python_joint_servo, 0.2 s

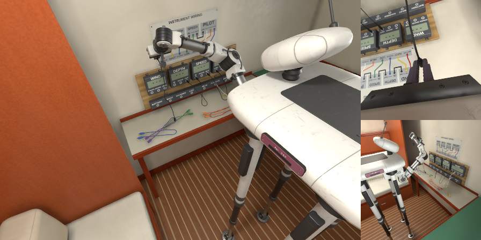R joints 12 122 -61 85 71 -107 68, 740 281 1288, 76 0 -65, 0 100 0, 11. Torso joints 568. Base. Camera -188 524 1705, 69 -24 -68, -42 -90 -11
arm.servo_j([0.209, 2.127, -1.071, 1.479, 1.235, -1.859, 1.195])
arm.gripper.move(0.011)
torso.move(0.568)
base.move(0.000, 0.000, 0.000)

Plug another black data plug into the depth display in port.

arm.servo_j([0.154, 2.128, -1.090, 1.410, 1.202, -1.854, 1.165])
arm.gripper.move(0.000)
torso.move(0.566)
